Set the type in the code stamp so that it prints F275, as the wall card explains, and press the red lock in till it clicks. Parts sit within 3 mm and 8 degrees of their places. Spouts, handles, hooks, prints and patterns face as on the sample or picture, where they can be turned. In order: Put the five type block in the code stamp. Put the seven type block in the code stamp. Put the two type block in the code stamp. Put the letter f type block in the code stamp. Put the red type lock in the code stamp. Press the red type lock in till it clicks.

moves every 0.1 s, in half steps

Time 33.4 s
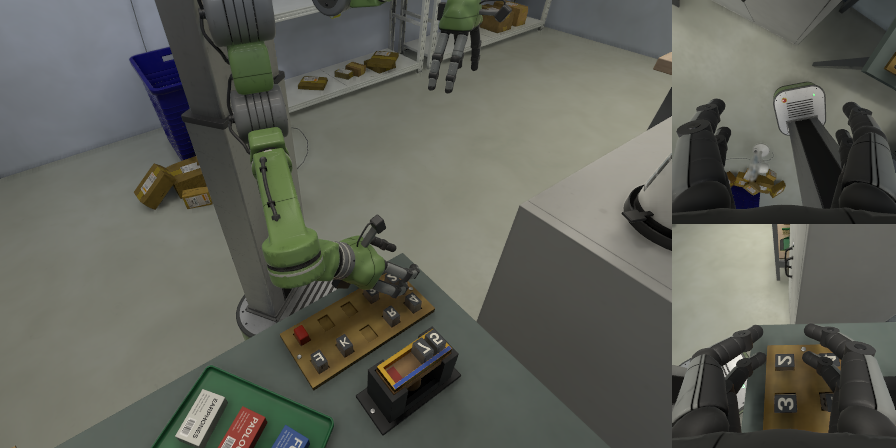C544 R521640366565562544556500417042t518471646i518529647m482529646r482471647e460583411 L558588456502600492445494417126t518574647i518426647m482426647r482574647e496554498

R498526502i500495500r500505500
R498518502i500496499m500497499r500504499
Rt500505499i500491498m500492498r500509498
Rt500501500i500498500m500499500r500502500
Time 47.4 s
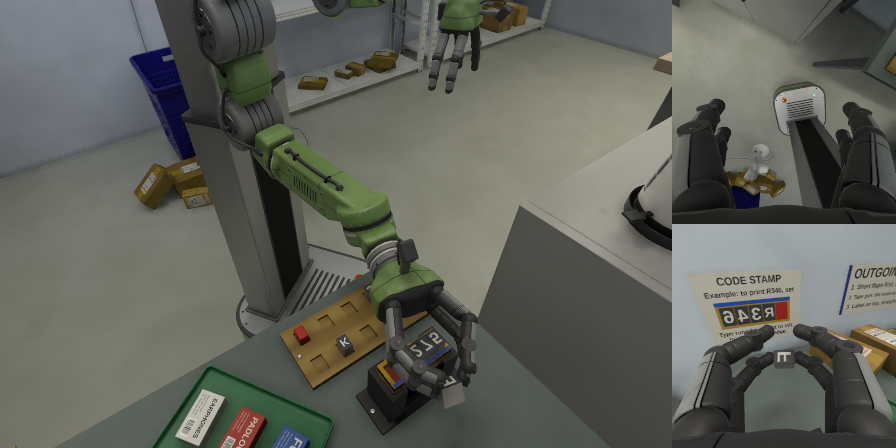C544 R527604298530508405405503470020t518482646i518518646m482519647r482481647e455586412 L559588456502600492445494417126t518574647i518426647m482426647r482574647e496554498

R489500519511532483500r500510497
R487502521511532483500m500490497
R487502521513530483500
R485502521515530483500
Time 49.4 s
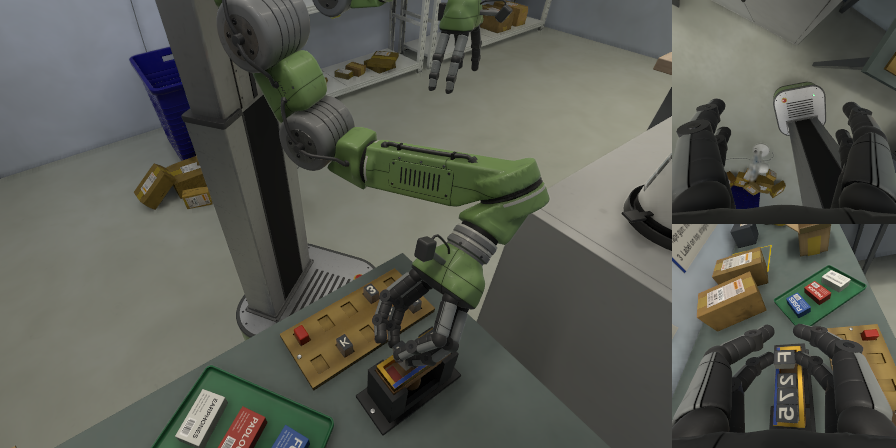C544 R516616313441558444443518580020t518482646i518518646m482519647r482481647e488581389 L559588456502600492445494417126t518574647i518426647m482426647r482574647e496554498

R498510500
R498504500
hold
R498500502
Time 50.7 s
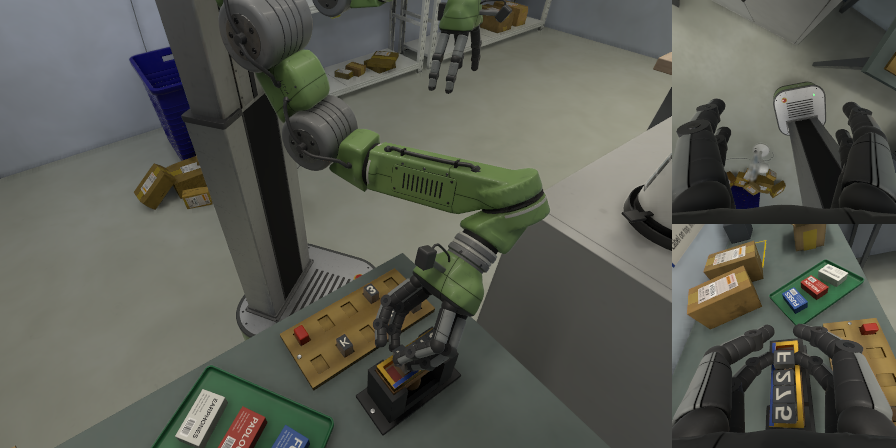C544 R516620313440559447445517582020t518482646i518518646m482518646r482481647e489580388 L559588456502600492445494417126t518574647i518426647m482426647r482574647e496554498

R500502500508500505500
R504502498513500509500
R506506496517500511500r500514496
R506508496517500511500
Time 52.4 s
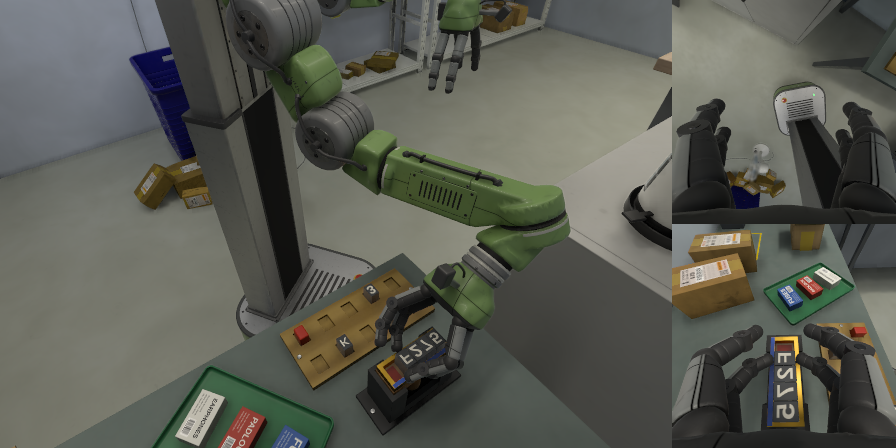C544 R518623312434560455444500583044t518469646i518530647m482522644r482479643e495576383 L558588456502600492445494417126t518574647i518426647m482426647r482574647e496554498

Rm500508502r500492503
Rm500506502r500493502
Rr500496502
hold
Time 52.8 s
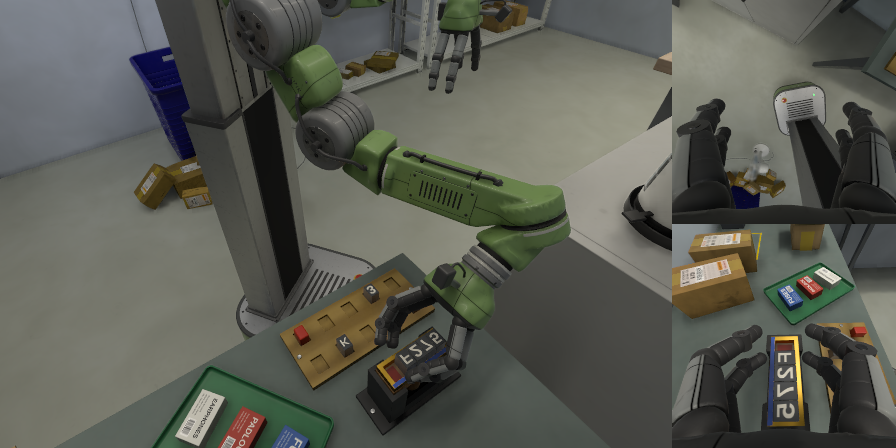C544 R518623312434560455444500583047t518469646i518532646m482531646r482469646e495576383 L559588456502600492445494417126t518574647i518426647m482426647r482574647e496554498

hold
R498492502
R494482504
R481468511
R463462521
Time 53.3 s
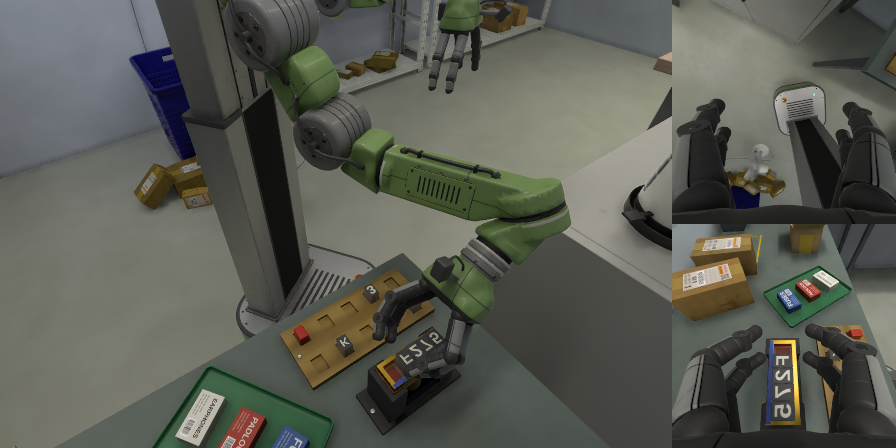C544 R516619313434560455444500583047t518469646i518532646m482531646r482469647e493577384 L559588456502600492445494417126t518574647i518426647m482426647r482574647e496554498

R440466534
R419478546
R410494553
R410510553500502500500
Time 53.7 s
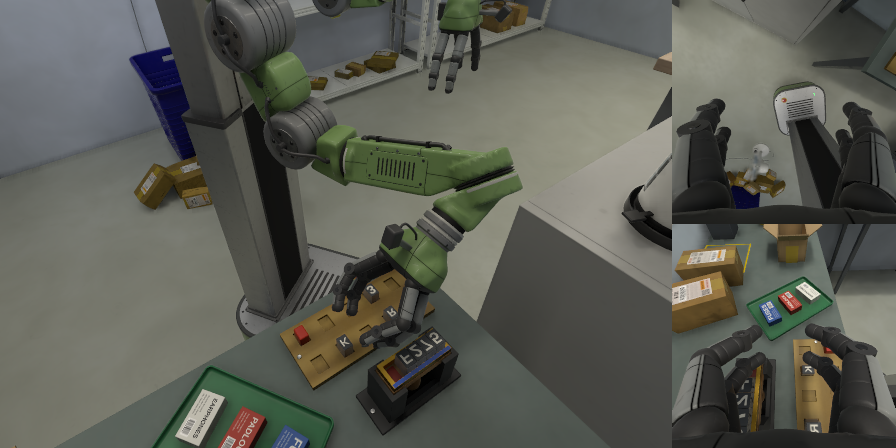C544 R503615321435561455443501582047t518469646i518532646m482531646r482469647e478583394 L558588456502600492445494417126t518574647i518426647m482426647r482574647e496554498

R411528549
R417542546502502502500
R427556541
R436568535
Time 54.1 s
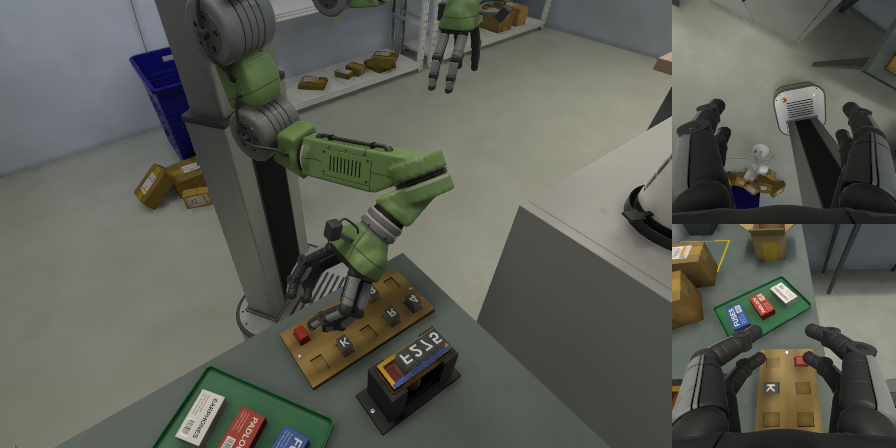C544 R485622331435561456444500583047t518469646i518532646m482531646r482469647e462586405 L558588456502600492445494417126t518574647i518426647m482426647r482574647e496554498

R456570525500500500500
R473564516
R487550509
R496532504
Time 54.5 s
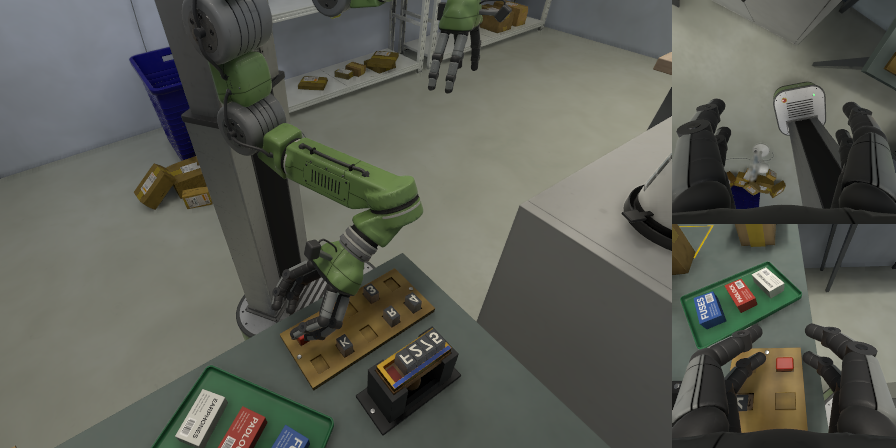C544 R477637336434561456444500583047t518469646i518532646m482531646r482469647e456586409 L558588456502600492445494417126t518574647i518426647m482426647r482574647e496554498

R500514502
R498504500
hold
hold
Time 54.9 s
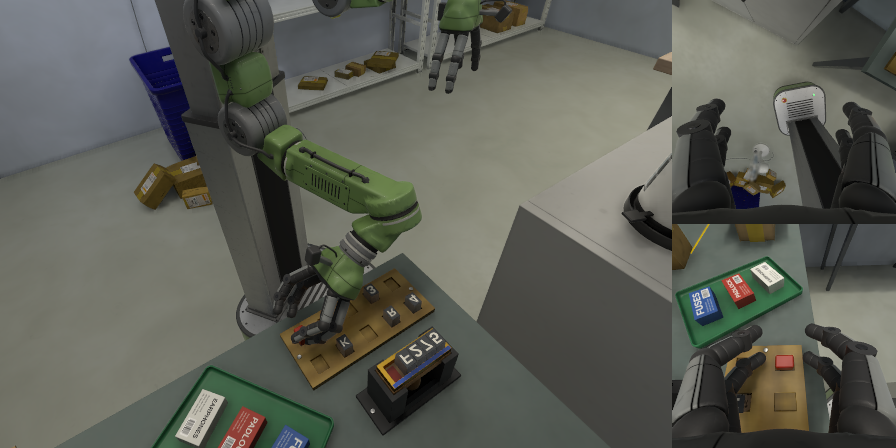C544 R477639336434561456444500583047t518469646i518532646m482531646r482469647e457586408 L559588456502600492445494417126t518574647i518426647m482426647r482574647e496554498

R498512502t500502500i500497500m500498500r500503500
R498524500t500505500i500495500m500496500r500505500
R500524500r500505500
R500518500t500505500i500495500m500496500r500504500
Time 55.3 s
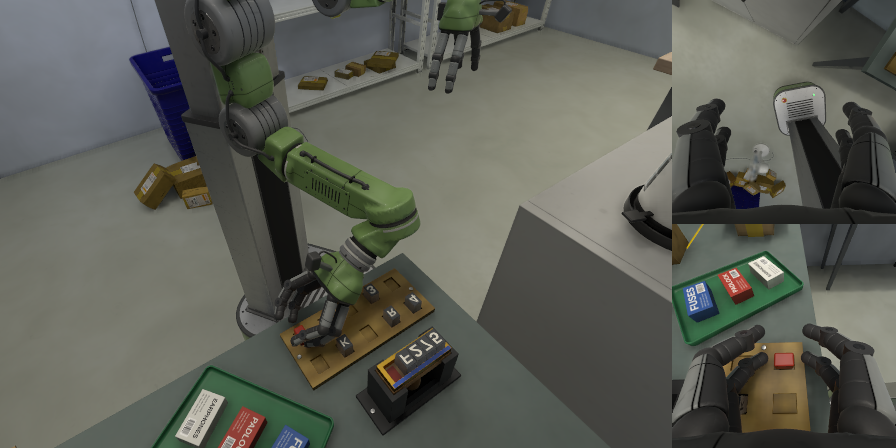C544 R476643336434561456444500583039t518473646i518528646m482528646r482473647e457586408 L558588456502600492445494417126t518574647i518426647m482426647r482574647e496554498

Ri500495499m500496499r500505499
R498502502i500498500m500499500r500501500
Rt500502499i500496499m500497499r500504499
Rt500500501i500501501m500500501r500499501
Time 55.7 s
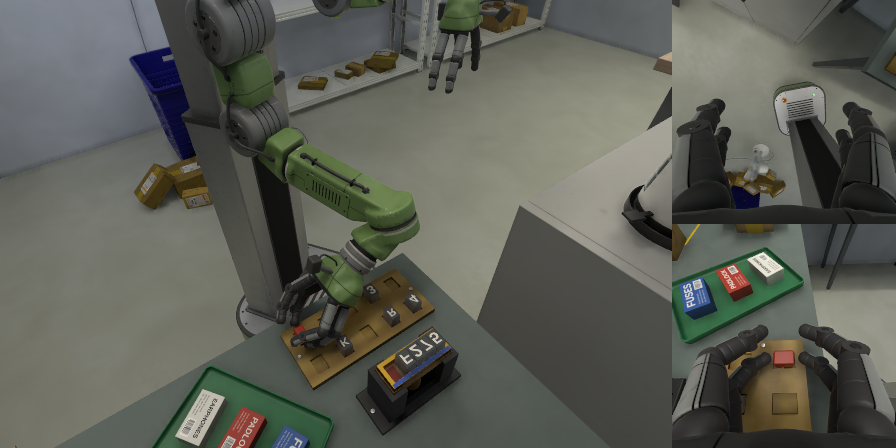C544 R476644336435561456444500583032t518476646i518524646m482525646r482477646e457586408 L558588456502600492445494417126t518574647i518426647m482426647r482574647e496554498

Rt500499500r500499500
hold
Rr500499500
R500500500
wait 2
Rt500502500i500496500m500497500r500503500
Rt500504500i500494500m500495500r500505500
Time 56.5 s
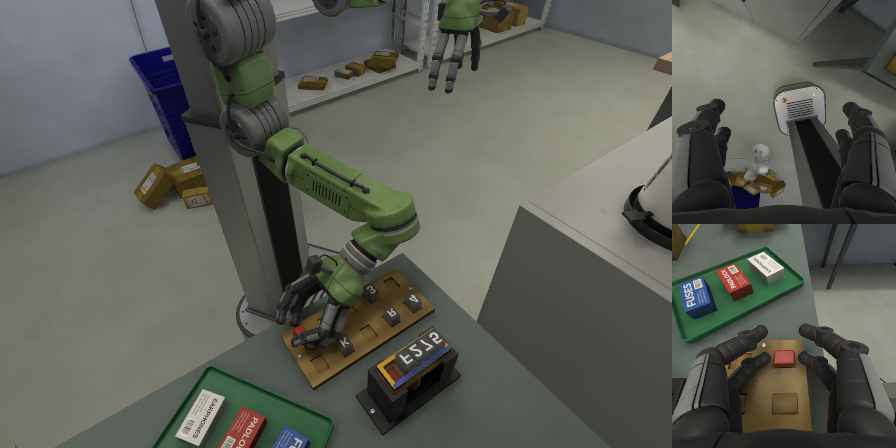C544 R477645336435561456444500583032t518475646i518524647m482524647r482476647e458586408 L558588456502600492445494417126t518574647i518426647m482426647r482574647e496554498

Rt500504500m500495500
Rt500504500i500496500m500495500r500505500
Rt500500501i500498499m500499499r500501499
Rt500503499i500493498m500494498r500506498
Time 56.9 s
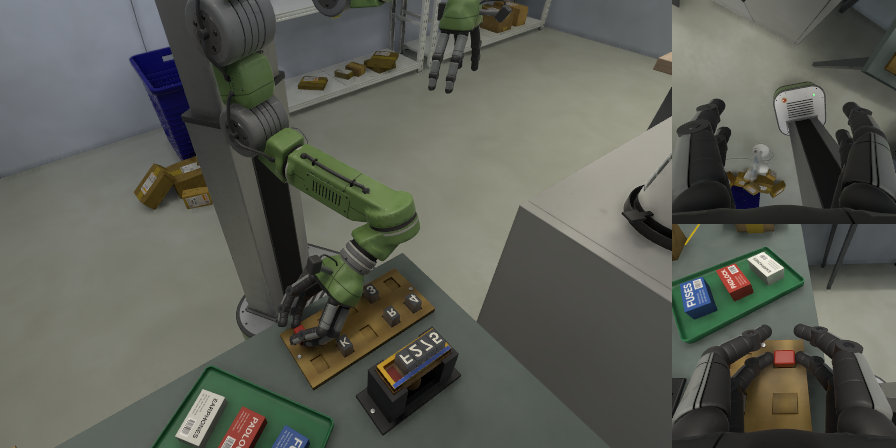C544 R477645336435561456444500583024t518479646i518519647m482520647r482480647e458586408 L558588456502600492445494417126t518574647i518426647m482426647r482574647e496554498

Rt500506498i500489496m500489496r500511496
Rt500508497i500487496m500486496r500513496
Rt500506498i500491497m500487496
hold
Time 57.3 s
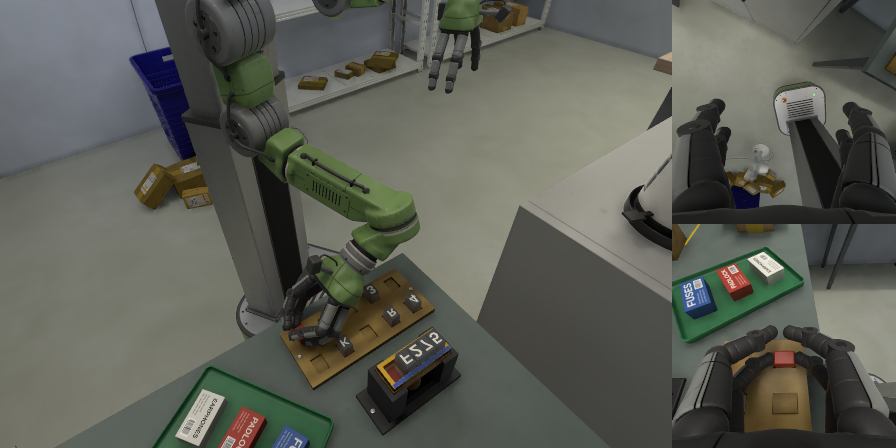C544 R477645336435561456444500583004t518486644i518506643m482519646r482481646e458586408 L558588456502600492445494417126t518574647i518426647m482426647r482574647e496554498

R498498500t500496503i500511504m500500501r500501501
R498492500t500495503
R500482500m500499500
R502462498
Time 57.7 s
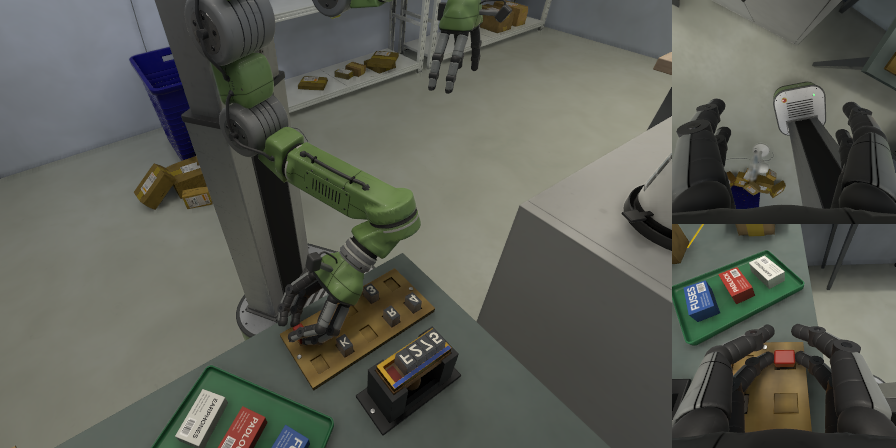C544 R477642336435561456444500583019t518482647i518517647m482520647r482480647e457586408 L559588456502600492445494417126t518574647i518426647m482426647r482574647e496554498

R508444495498500498500m500497499r500503500
R519426487496500496500
R532416478494500494500m500497499r500504499
R546422467492502495500m500496499
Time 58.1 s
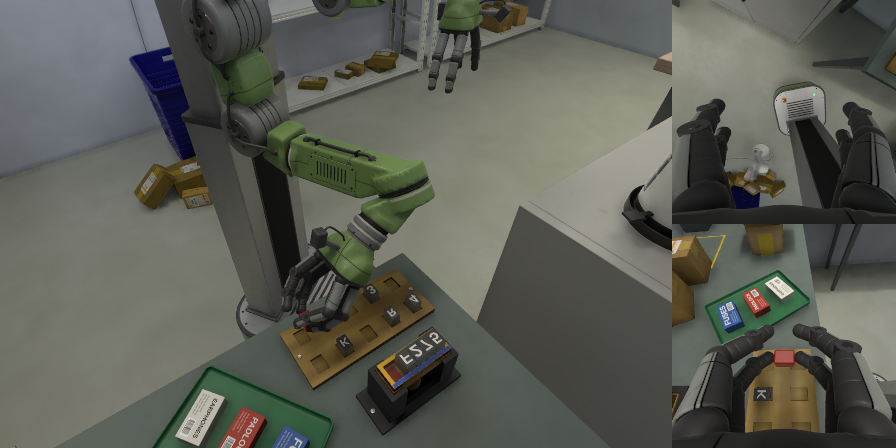C544 R482626332437562453444505583020t518482647i518518647m482520647r482480648e458586407 L558588456502600492445494417126t518574647i518426647m482426647r482574647e496554498

R557432458490502497500
R567448453492500497500r500504498
R574460448492500495500m500495499
R578474444492500495500
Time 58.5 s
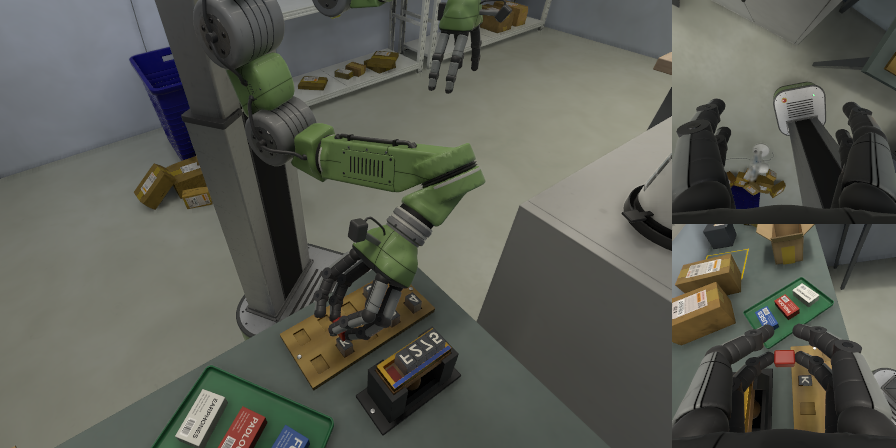C544 R498615321439561450445512583020t518482647i518518647m482520647r482481647e471585398 L559588456502600492445494417126t518574647i518426647m482426647r482574647e496554498

R576488444492500495500r500505499
R565502453494498494500m500495499
R554514464496498494500
R532522478m500494498r500505498
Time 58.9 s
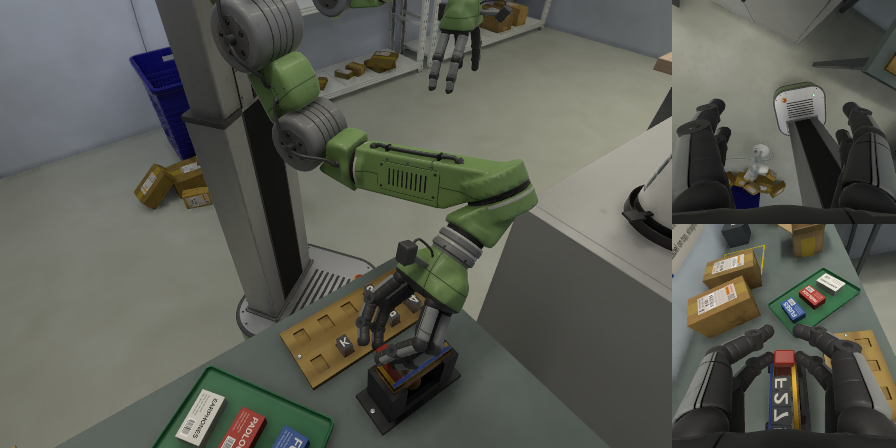C544 R510616312440561448445517582020t518482647i518518647m482520647r482481647e485581389 L559588456502600492445494417126t518574647i518426647m482426647r482574647e496554498

R515522491r500506498
R502514500
R498504502m500494498
Rm500493498
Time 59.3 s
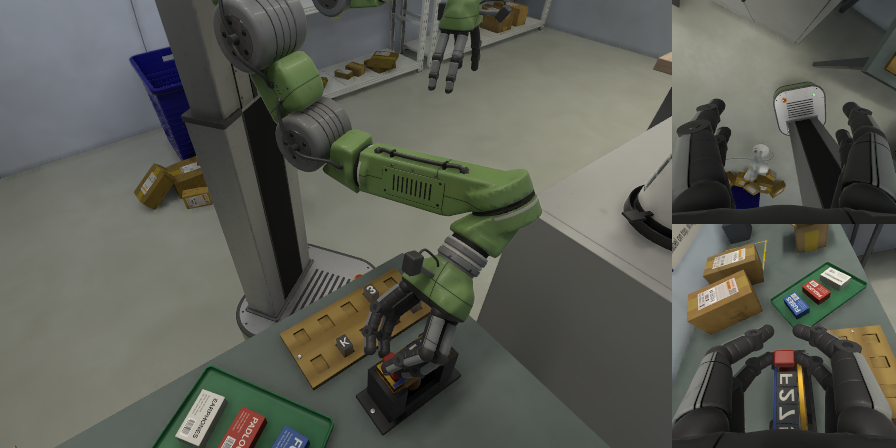C544 R512619310441561447445517582020t518482647i518518647m482519647r482481647e486580387 L558588456502600492445494417126t518574647i518426647m482426647r482574647e496554498

hold
R500500502r500507498
R502504504
R504506506
R504506504
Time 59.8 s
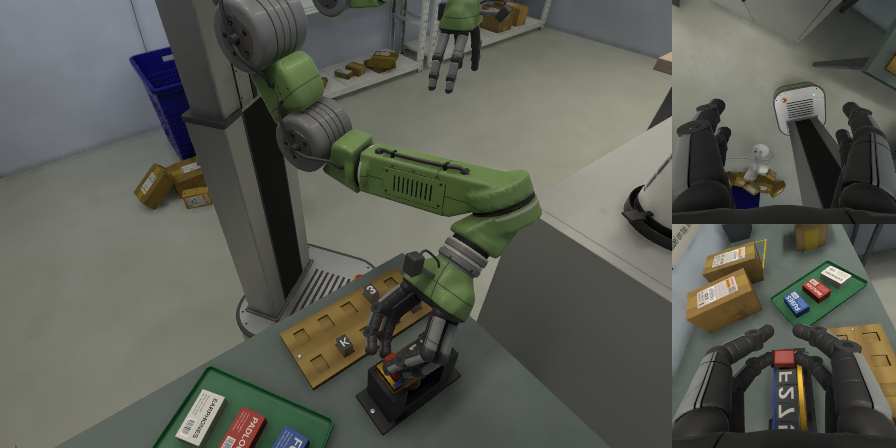C544 R513620311441561447445517582020t518482647i518518647m482519647r482481647e487580388 L559588456502600492445494417126t518574647i518426647m482426647r482574647e496554498

R500506502
R498504502m500492498r500508498
R496504504m500492497r500508497
R496502504500500502500
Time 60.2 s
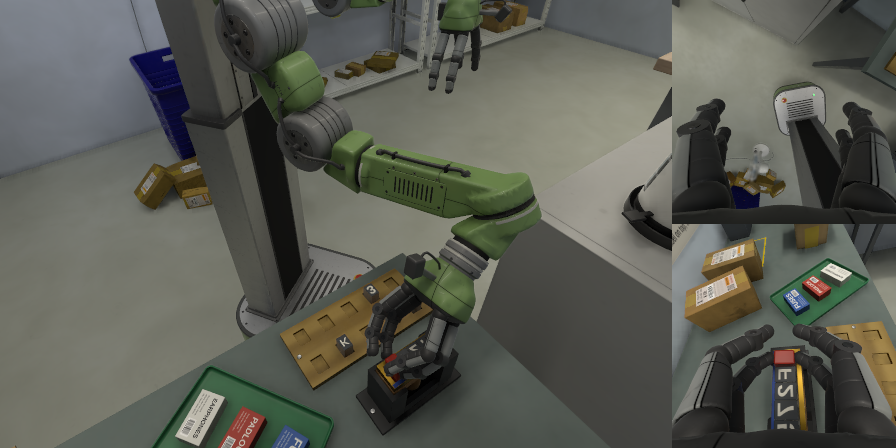C544 R513621311441561447445517582020t518482647i518518647m482519647r482481647e487580388 L559588456502600492445494417126t518574647i518426647m482426647r482574647e496554498

R498502502504500504500
R500502500510500505500m500492497
R502502496515500509500r500508498
R504504494515500511500r500509498
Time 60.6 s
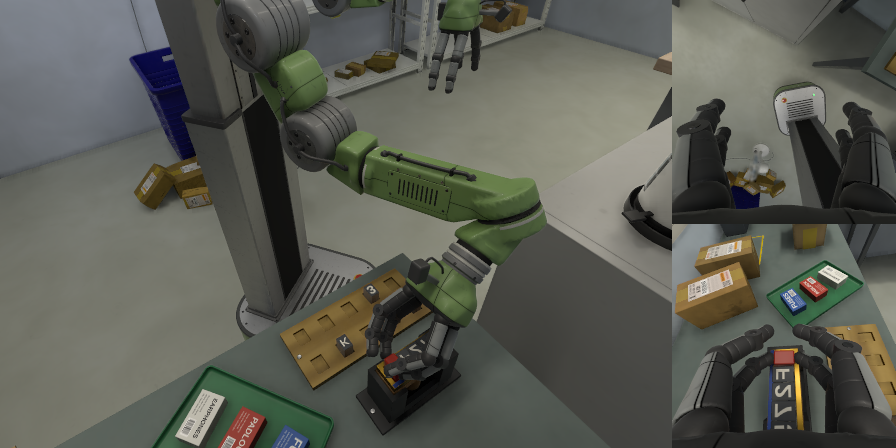C544 R513622311438561451444509582020t518482647i518518647m482519646r482481647e489579385 L559588456502600492445494417126t518574647i518426647m482426647r482574647e496554498

R504506494515500509500m500491498
R502504498510500505500
R500502500m500491497r500509497
hold
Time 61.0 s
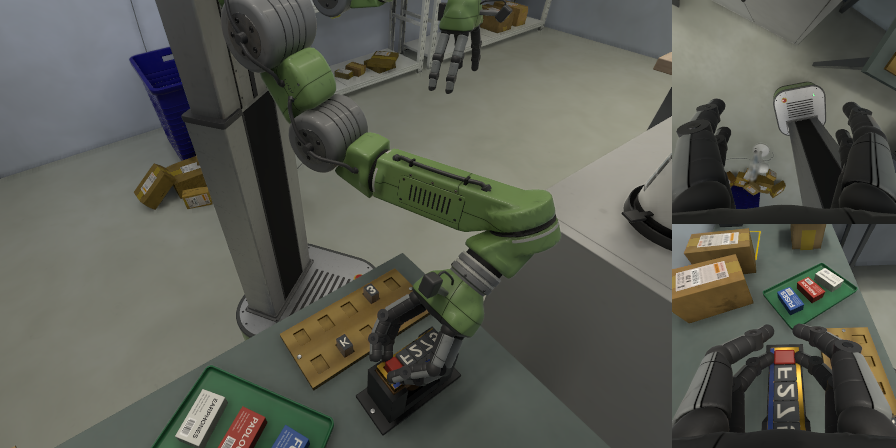C544 R514623310435562456444500583020t518482647i518518647m482519647r482481647e492577382 L559588456502600492445494417126t518574647i518426647m482426647r482574647e496554498

R498500502500500500500r500509497
hold
Rm500490497r500510497
hold
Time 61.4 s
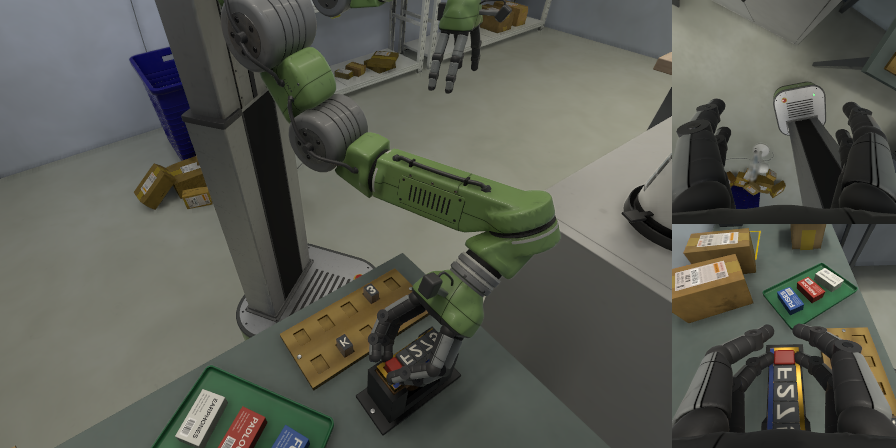C544 R514624310435562456444500583020t518482647i518518647m482519647r482481647e493577382 L558588456502600492445494417126t518574647i518426647m482426647r482574647e496554498

Rt500497500i500503500m500493497r500507497
Rt500492500i500509500m500499498r500501497
Rt500489500i500511500m500504498r500496498
Rt500492500m500505498r500495498
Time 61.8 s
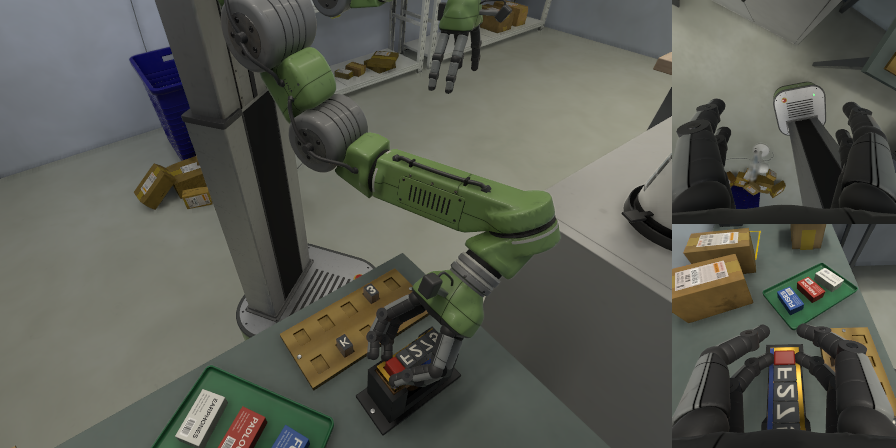C544 R514624310435562456444500583033t518475647i518524647m482520646r482480645e493577382 L559588456502600492445494417126t518574647i518426647m482426647r482574647e496554498

Rm500506499r500494499
Rm500507501r500493501
R498496502r500494502
R498490500m500504502
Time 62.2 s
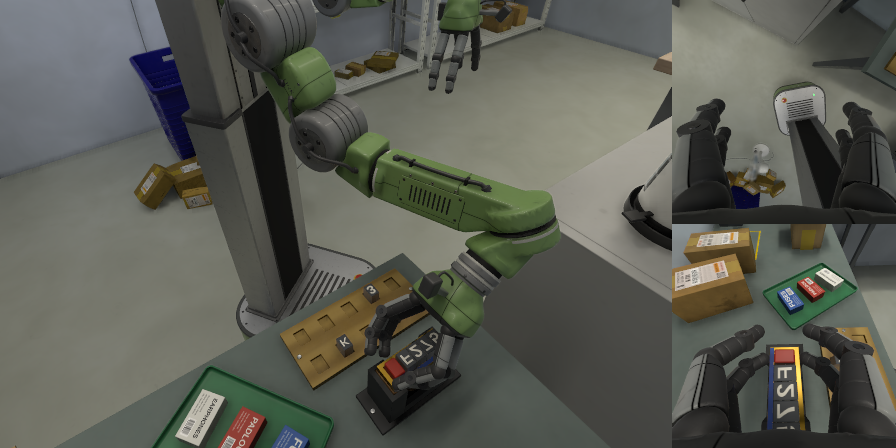C544 R514623310435562456444500583042t518471647i518529647m482527645r482473646e492577382 L559588456502600492445494417126t518574647i518426647m482426647r482574647e496554498

R498486500
R500480502
R500480504
R500486502
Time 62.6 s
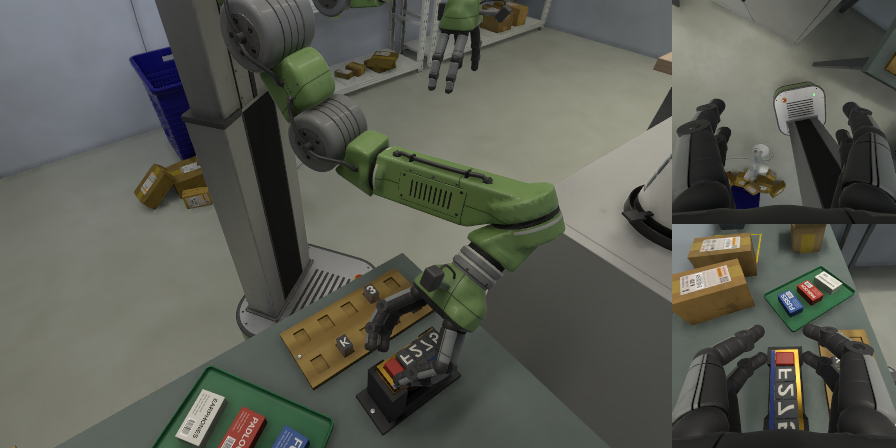C544 R514620310435562456444500583042t518471647i518529647m482530647r482471646e492577383 L559588456502600492445494417126t518574647i518426647m482426647r482574647e496554498

hold
hold
hold
Rt500506500i500495500m500495500r500505500
hold
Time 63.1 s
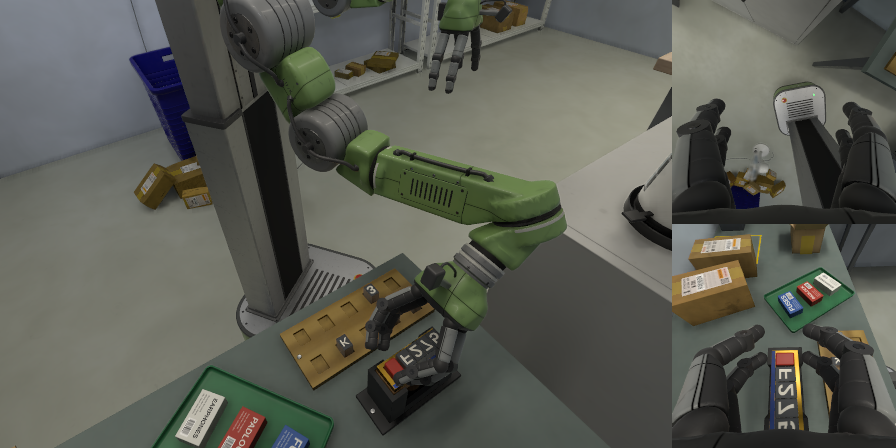C544 R514620310435562456444500583042t518471647i518529647m482530647r482471646e492577383 L559588456502600492445494417126t518574647i518426647m482426647r482574647e496554498

Rt500506500i500494500m500495500
Rt500506500i500494500m500495500r500505500
Rt500506500i500495500m500495500r500505500
Rt500506500i500494500m500495500
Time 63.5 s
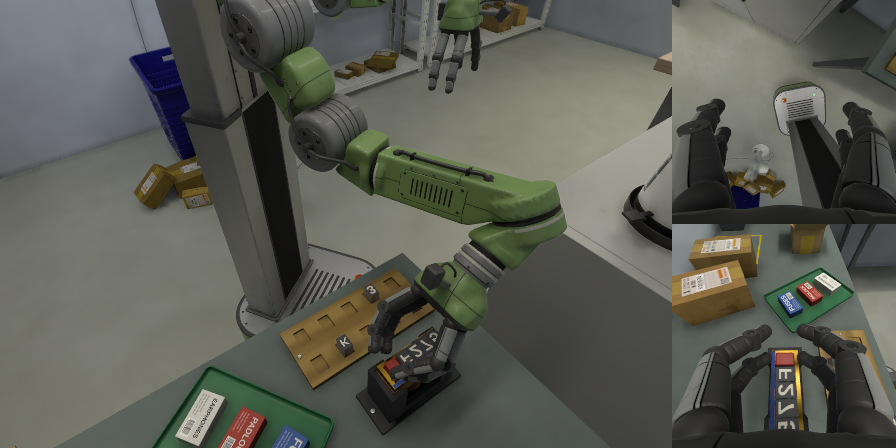C544 R514620310435562456444500583025t518480647i518521647m482523647r482478646e492577383 L559588456502600492445494417126t518574647i518426647m482426647r482574647e496554498

Rt500506500i500494500m500495500r500505500
Rt500506500i500494500m500495500r500505500
Rt500506500i500494500m500495500
Rt500506500i500494500m500495500r500505500
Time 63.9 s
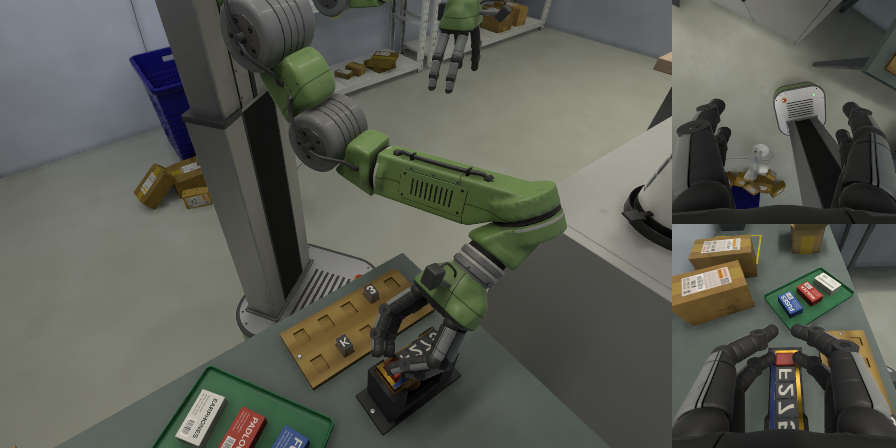C544 R514620310435562456444500583013t518487647i518516647m482518647r482482646e492577383 L559588456502600492445494417126t518574647i518426647m482426647r482574647e496554498

Rt500506500i500494500m500495500r500505500
Rt500506500i500494500m500495500r500505500
Rt500505500i500494500m500495500r500505500
Ri500494500m500495500r500505500
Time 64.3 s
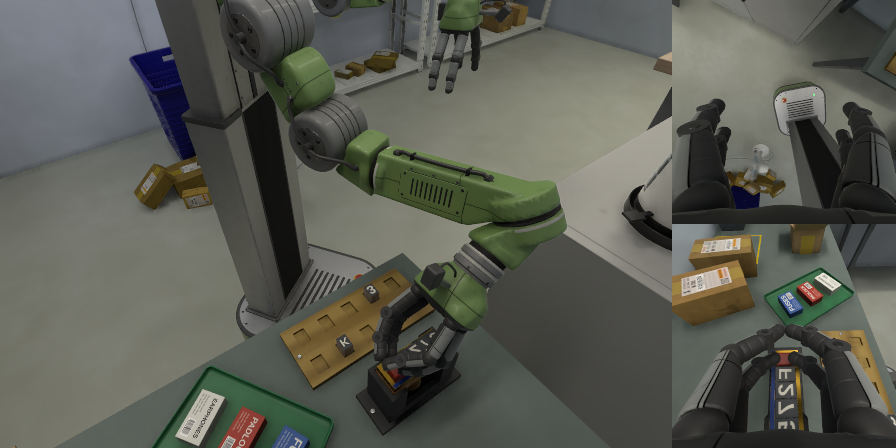C544 R514620310435562456444500583000t518494647i518509647m482511647r482488647e492577383 L559588456502600492445494417126t518574647i518426647m482426647r482574647e496554498

R498502502m500495500r500505500
R498506502i500496499m500494500r500505500
R496510502r500505500
R494510502t500505498i500492497m500496498r500504498
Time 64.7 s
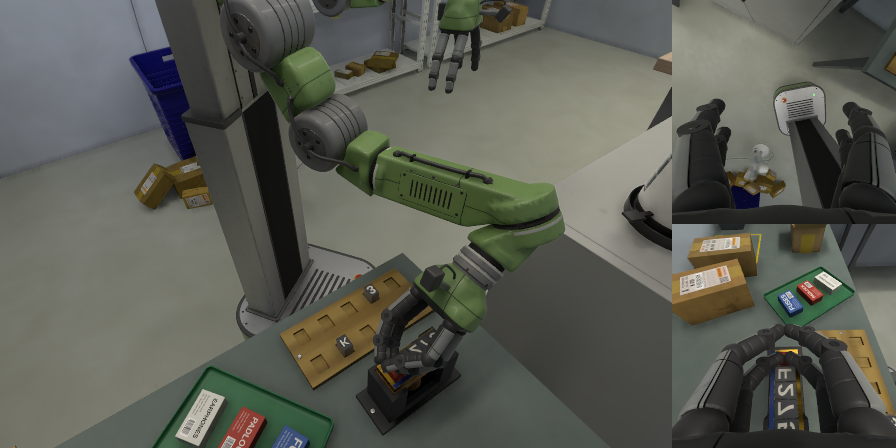C544 R514621310435562456444500583000t518494648i518507648m482507647r482493647e492577383 L559588456502600492445494417126t518574647i518426647m482426647r482574647e496554498

R494516502t500504498i500493497r500503498
R492522503m500497498
R490526503t500505497i500492496m500495498r500504498
R490530505r500505498
